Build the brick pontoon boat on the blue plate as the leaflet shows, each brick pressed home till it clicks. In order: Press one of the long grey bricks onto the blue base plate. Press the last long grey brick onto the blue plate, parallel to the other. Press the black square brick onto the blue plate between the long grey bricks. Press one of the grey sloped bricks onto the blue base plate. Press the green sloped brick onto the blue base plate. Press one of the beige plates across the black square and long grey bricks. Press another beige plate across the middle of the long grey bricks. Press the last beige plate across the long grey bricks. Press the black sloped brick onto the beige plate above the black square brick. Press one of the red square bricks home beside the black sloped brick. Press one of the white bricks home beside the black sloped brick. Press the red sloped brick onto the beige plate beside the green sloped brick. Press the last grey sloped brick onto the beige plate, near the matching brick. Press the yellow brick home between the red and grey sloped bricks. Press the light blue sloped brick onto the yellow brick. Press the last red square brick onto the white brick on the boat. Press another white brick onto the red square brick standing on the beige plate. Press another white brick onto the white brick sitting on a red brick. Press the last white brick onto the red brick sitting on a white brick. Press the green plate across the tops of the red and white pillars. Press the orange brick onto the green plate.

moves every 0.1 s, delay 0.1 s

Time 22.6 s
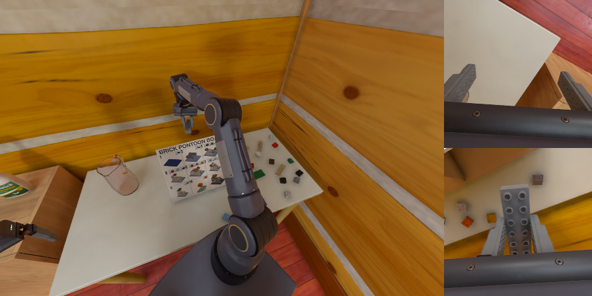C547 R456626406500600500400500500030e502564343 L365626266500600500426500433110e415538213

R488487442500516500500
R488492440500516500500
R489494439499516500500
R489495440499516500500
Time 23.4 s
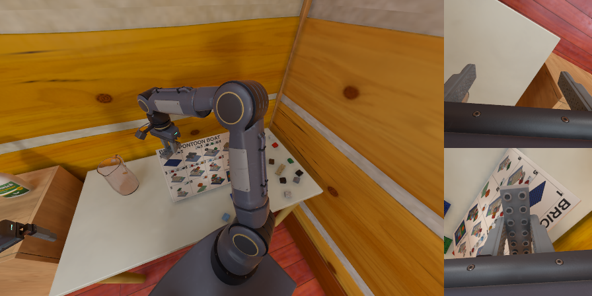C547 R445620355500600500412500547030e511541318 L365626267500600500426500433110e415538213

R493529462499517500500
R495541473499517500500
R497551484500516501500
R500556493500515501500
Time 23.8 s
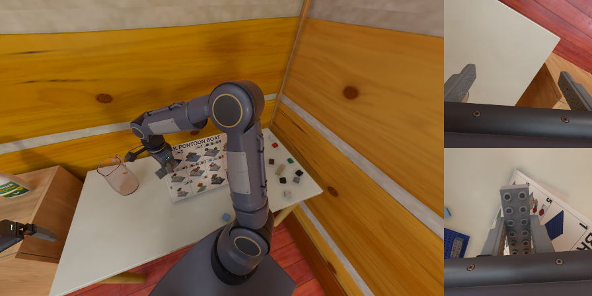C547 R442635341500600500426500567030e508540315 L365626267500600500426500433110e415538213

R501550498500514500500
R501544499500512500500
R501531500500508501500
R501521500500505501500
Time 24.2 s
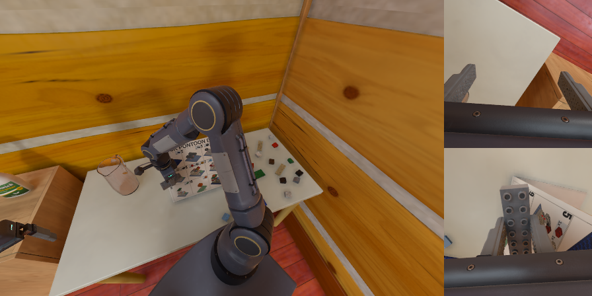C547 R442657339500600500441500581030e496546319 L365626267500600500426500433110e415538213

R501510500
R501504499
R501500500
R501499500
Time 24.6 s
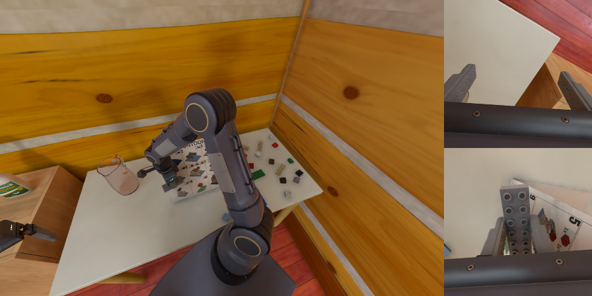C547 R442660339500600500443500582030e494547319 L365626267500600500426500433110e415538213

hold
hold
B498498499
B491493495
B481486489
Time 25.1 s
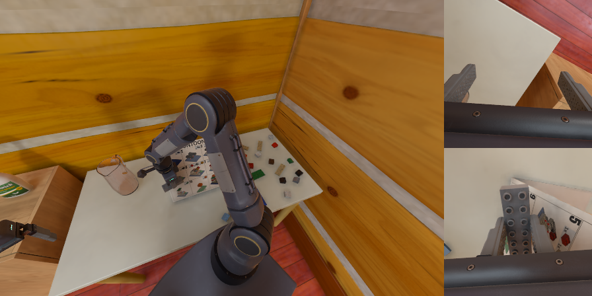C547 R442660339500600500443500582030e496546319 L366626267500600500426500433110e416538213

B471480483
B463474478
B456469475
B452466472
